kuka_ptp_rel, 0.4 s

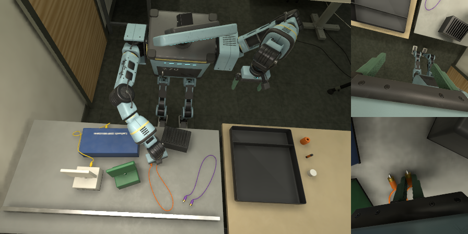R joints 120 8 -127 61 -65 62 20, 608 -97 14, 0 0 -100, -42 91 0, 13. L joints 21 135 35 108 142 -96 37, 351 306 433, 0 0 -100, 0 -100 0, 110. Torso joints 425. Base. Camera 913 -42 1234, -44 3 -90, -4 100 5

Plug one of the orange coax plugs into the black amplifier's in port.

R: PTP_REL {A1 2.19, A2 1.14, A3 0.56, A4 2.46, A5 0.12, A6 1.04, A7 0.10}
R: GRIP(0.0)
